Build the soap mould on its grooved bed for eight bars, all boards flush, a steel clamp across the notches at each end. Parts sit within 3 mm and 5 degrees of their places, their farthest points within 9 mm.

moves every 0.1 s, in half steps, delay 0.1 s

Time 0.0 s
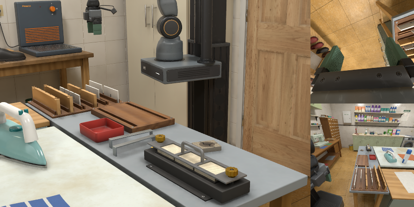C515 R425556771500600500539500408094e502474784

hold
B500500503
B499500510
B498500521
B496500532
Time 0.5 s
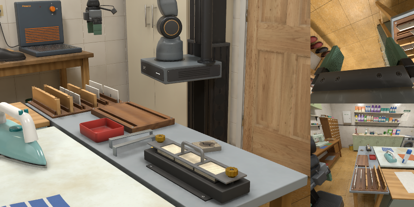C515 R426556769500600500540500409094e502474783

B495500542
R502500499 B494500550
B494500558
B493500564
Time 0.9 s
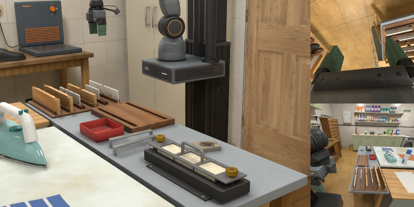C515 R432556756500600500552500415094e505474781

B492499570
B491499575
R502500499 B491499579
B491499580
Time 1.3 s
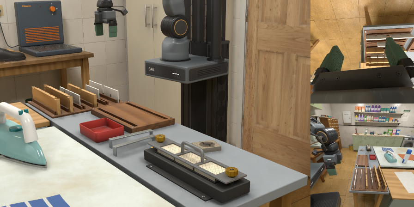C515 R445556738500600500569500428094e511474778

B491499581
B491499580
B491499578
B492499575
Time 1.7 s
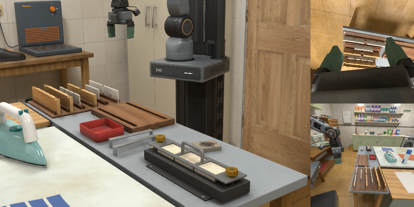C515 R464556721500600500584500446094e519474775

B492499570
B493499564
B494499557
R497500500 B495499549
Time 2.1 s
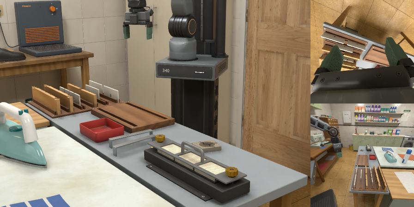C515 R483556710500600500594500465094e525474775

B495499540
B496500530
B498500520
B499500510
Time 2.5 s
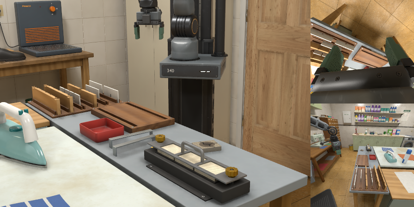C515 R494556706500600500597500476094e529474775

R497500500 B503500504
B510500504
R499500498 B520500508
B529500513
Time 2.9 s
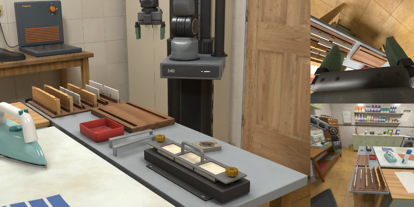C515 R494556703500600500597500477094e529474773

B538500517
B546501520
B554501523
B559501524
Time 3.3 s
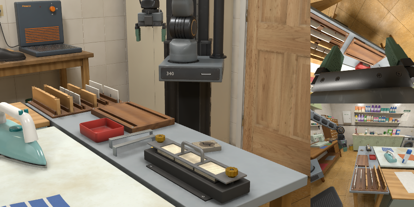C515 R495556684500600500598500482094e527474758

B564501525
R502500499 B567502527
B569502528
B569502526
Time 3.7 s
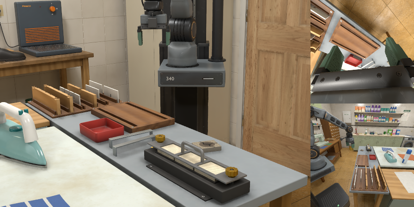C515 R499556653500600500599500489094e525474730

B568502525
B565502524
B560502523
B555501520
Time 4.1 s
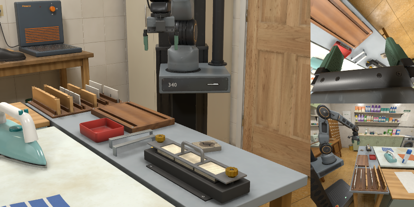C515 R505556622500600500600500497094e525474701

B549501517
R498500501 B541501514
B532501512
B523501508
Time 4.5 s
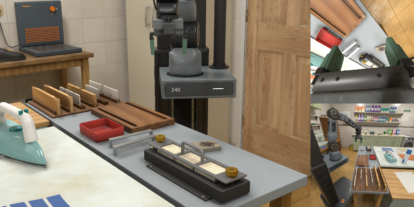C515 R510556601500600500600500502094e527474679

B513500504
hold
hold
hold
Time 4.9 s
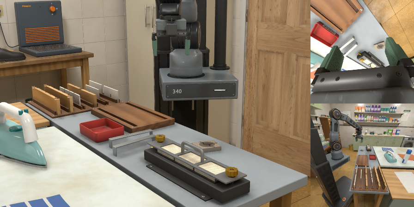C515 R512556596500600500600500503094e527474672

hold
hold
hold
R482502510500500500460
R461504523500500500460
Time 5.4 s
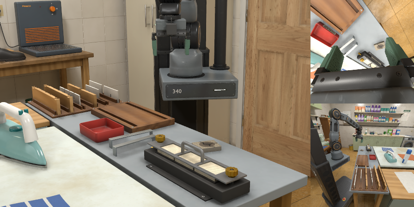C515 R511556596500600500600500503094e527474673

R433514542500498500460
R408526558500496500460
R394532567500490500460
R390536568501484502460
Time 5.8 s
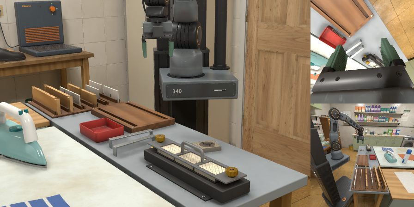C515 R498559604501600500600499505071e526474675

R390538568501480502466
R390538568501478502500
R389538570501476502500
R389538570501476502500
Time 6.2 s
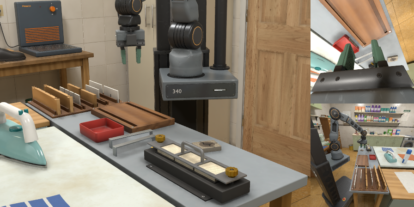C515 R474567619501600500598499518035e520474675

R389540570500476500500
R390540568498476501500
R390540568500476503500
R389538570503476503500
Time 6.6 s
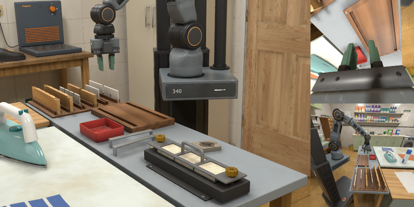C515 R451575634501600499594499535028e508477672

R387540568501476502500
R387540568501478502500
R390542568501482502500
R392542567501486502500
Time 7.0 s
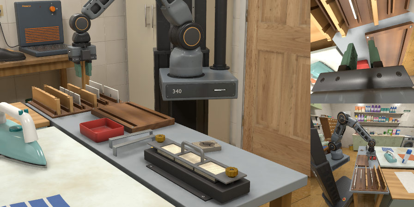C515 R427583648501600500586499551028e491485672

R393546566
R400546562
R427540544
R456532525
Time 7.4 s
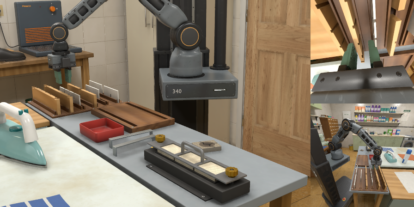C515 R404593662501600500583499556028e474498676

R479518510
R493506504
R500500500498498501500
hold
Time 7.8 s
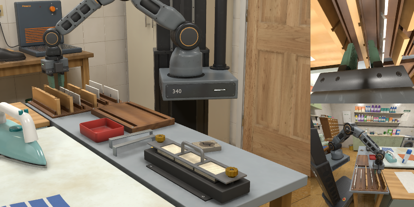C515 R398597666500600500583499556028e469503677

R499500498500500500500
hold
R500500500
R500502500
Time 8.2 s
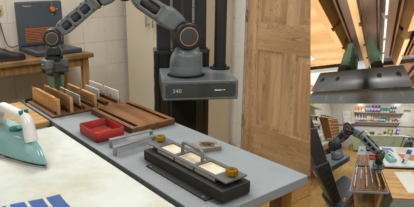C515 R398597666500600500583500556028e469503677

R502516499
R502532496
R502544496
R500544497500500500472
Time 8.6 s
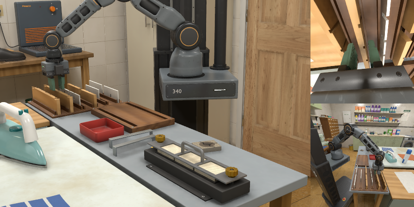C515 R398601665500600500583500556028e468505677

R500534500
R500518500
hold
hold
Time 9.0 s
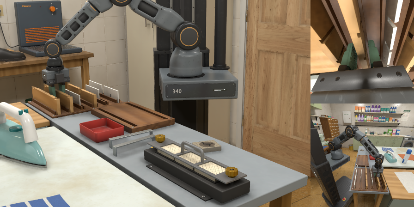C515 R398608665500600500583500556028e465508677

hold
hold
hold
hold
R500484500
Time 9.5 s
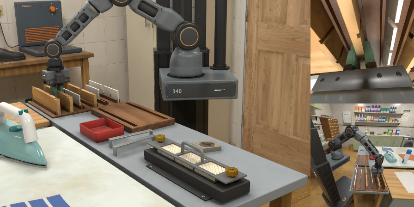C515 R398608665500600500583500556013e465508677

R502466499
R508444493
R521432482
R547436459
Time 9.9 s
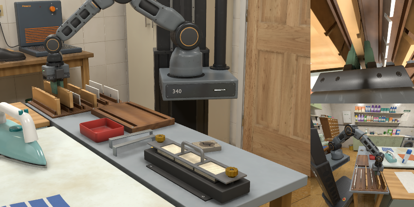C515 R399601665500600500583500556013e468504677

R571450436
R588470421
R596486415
R597496414
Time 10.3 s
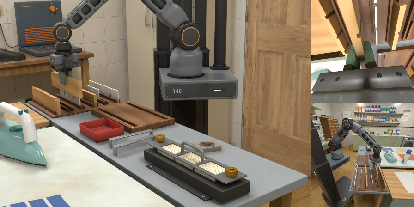C515 R413591652500600500583500556013e479493672

R597502414
R598508415
R597510414
R597514414
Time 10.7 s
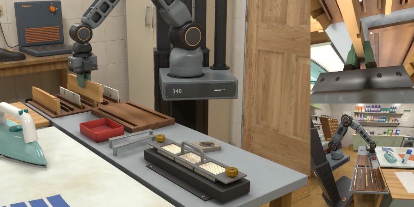C515 R434591634500600500583500556013e490487665

R596520415
R590530420
R579538429
R553540454
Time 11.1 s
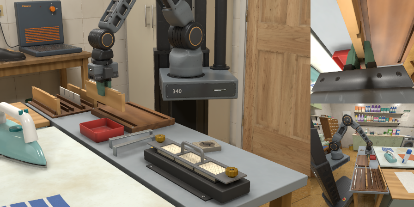C515 R454595616500600500583500556013e498486657

R526534478
R508520493
hold
hold
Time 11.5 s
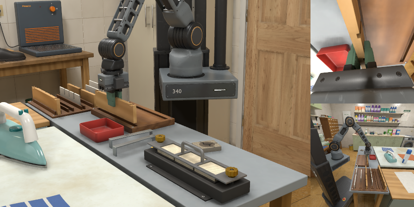C515 R462602610500600500583500556013e498489651

hold
R501506502501500502500
R505512503501500504500
R506516500
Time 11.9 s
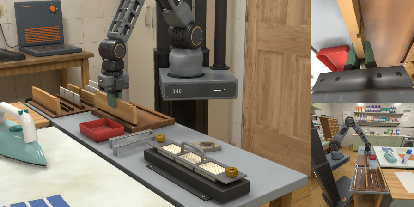C515 R462603610500600501583500556013e498489651

R504514499
R500514500499500498500
R498514501497500497500
R498510501
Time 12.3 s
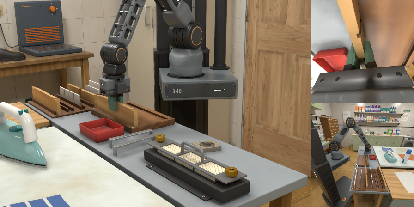C515 R462606610499600500583501556013e497490650

hold
hold
R500502500500500500511
hold
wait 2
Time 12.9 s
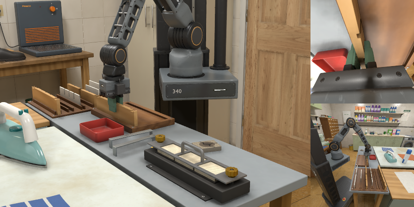C515 R462607611500600500583500556013e497491650

hold
hold
R500488500
R500470500
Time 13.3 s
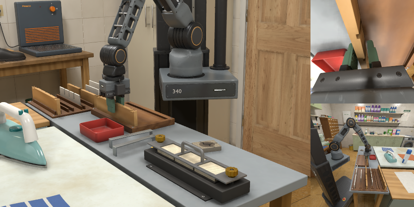C515 R462607611500600500583500556024e496491649

R495442504
R485416510
R464414523500500500504
R438434538
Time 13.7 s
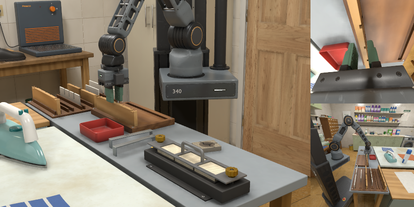C515 R461596612500600499583501556024e501486655

R414464553
R397492565
R390510571
R388516573
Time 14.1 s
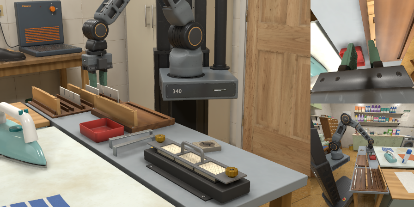C515 R444586622500600499583501556028e497485662

R387518571
R387520571
R388522573502500499500
R390522571
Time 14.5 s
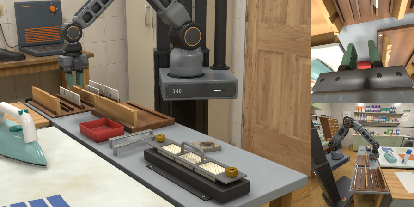C515 R420590637500600499583500556028e483492666

R391524570
R393526569
R411528556
R442528537
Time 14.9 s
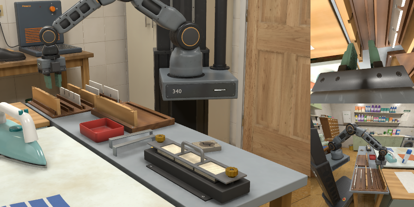C515 R396594653501600499582499557028e468506672

R469522519
hold
hold
hold
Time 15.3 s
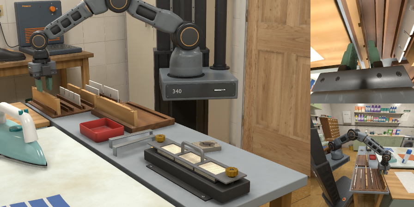C515 R388599658501600500582499557028e462514674

hold
hold
R500514500
R500530500
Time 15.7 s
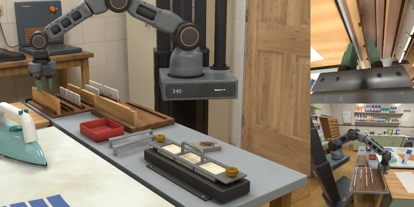C515 R388599658501600500582500557028e462514674

R500538500
R500536500501500502472
R502528499
R500516500
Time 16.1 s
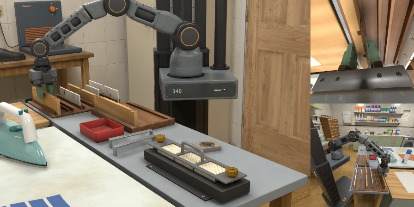C515 R388606658500600500583499557028e461517673

R500506500
hold
hold
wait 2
R500484500
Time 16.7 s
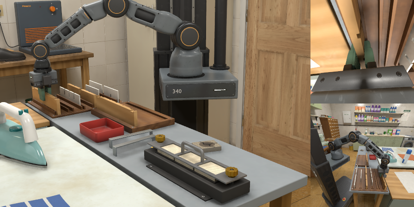C515 R388608658500600500582500557013e460518673

R502464499
R510438496500502500500
R523422493500506500500
R552426484500524500500
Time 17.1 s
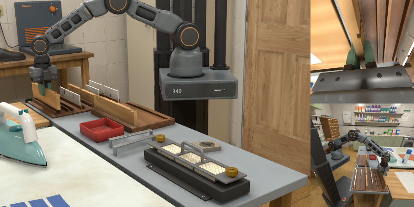C515 R388601657500600500583500556013e463514673

R581442475500544500500
R596460470499566498500
R597476472499584498500
R593490473499592498500
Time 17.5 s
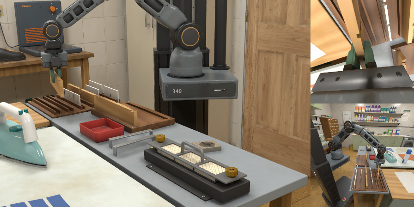C515 R404588653500600500596500528013e475497672

R590496473500592500500
R588500474500592500500
R587502472499592498500
R586502474499592498500
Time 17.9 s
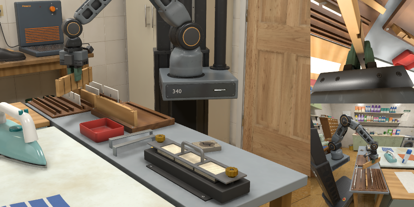C515 R423587647499600500592500461013e487487671

R586502474499592498500
R587504475500592500500
R587504475502592499500
R586504474499592498500
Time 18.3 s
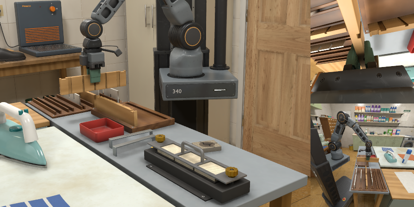C515 R442588642499600500546500411013e498481671

R586504474499592498500
R587506475499592498500
R586510474499592498500
R590516473500592500500
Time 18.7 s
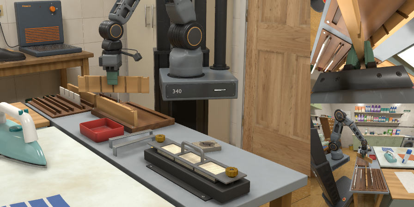C515 R461589637500600500479500402013e508478671

R594524471500588500500
R593538473499572498500
R583550476499552498500
R554550483499528498500
